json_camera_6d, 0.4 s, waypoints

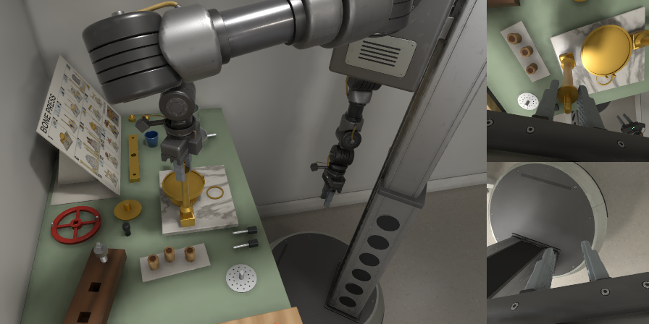R 329 152 1442, -18 85 49, -7 -51 86, 40. L -145 23 871, -6 74 67, 30 -62 72, 27. Base. Camera 1572, 6 -75 -66
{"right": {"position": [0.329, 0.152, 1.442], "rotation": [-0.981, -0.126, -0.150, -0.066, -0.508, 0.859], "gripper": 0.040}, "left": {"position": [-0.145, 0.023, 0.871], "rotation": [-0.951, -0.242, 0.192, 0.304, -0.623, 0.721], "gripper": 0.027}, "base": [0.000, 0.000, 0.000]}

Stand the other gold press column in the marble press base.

{"right": {"position": [0.330, 0.152, 1.442], "rotation": [-0.981, -0.126, -0.150, -0.066, -0.508, 0.859], "gripper": 0.040}, "left": {"position": [-0.145, 0.030, 0.877], "rotation": [-0.951, -0.241, 0.192, 0.303, -0.621, 0.723], "gripper": 0.000}, "base": [0.000, 0.000, 0.000]}
